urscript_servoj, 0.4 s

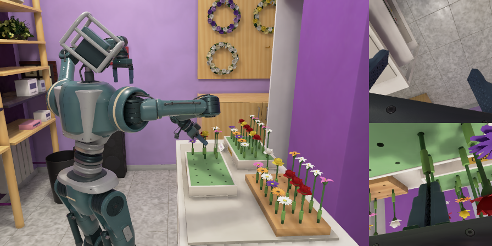R joints 91 44 -111 112 45 -97 127, 493 -296 155, 42 -58 -70, 81 59 0, 3. L joints 139 39 -103 100 130 -102 61, 373 165 465, 0 0 -100, 0 100 0, 110. Torso joints 491. Base. Camera -700 -972 639, 80 54 -26, 56 -83 0
servoj([1.5860, 0.7712, -1.9429, 1.9493, 0.7917, -1.7016, 2.2105]) # right
rq_move(247) # right
servoj([2.4324, 0.6822, -1.7983, 1.7385, 2.2774, -1.7889, 1.0585]) # left
rq_move(0) # left
set_torso([0.491])
set_base([0.000, 0.000, 0.0000])

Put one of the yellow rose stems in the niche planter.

servoj([1.5327, 0.7447, -1.9857, 1.9047, 0.7478, -1.6486, 2.2522]) # right
rq_move(254) # right
servoj([2.4301, 0.6804, -1.7993, 1.7369, 2.2762, -1.7876, 1.0577]) # left
set_base([0.000, 0.000, 0.0003])
